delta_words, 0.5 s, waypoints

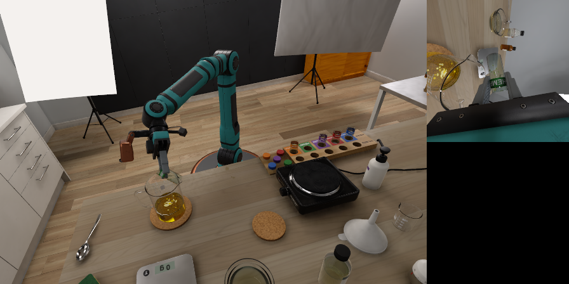R -211 483 526, 20 47 -86, 39 -84 -37, 31. Base. Camera 1603, -7 59 81, 99 12 0

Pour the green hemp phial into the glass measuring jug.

R right 100 down 12 away 51 tipnear 2 ccw 12 tipleft 18 close 31 B500499500
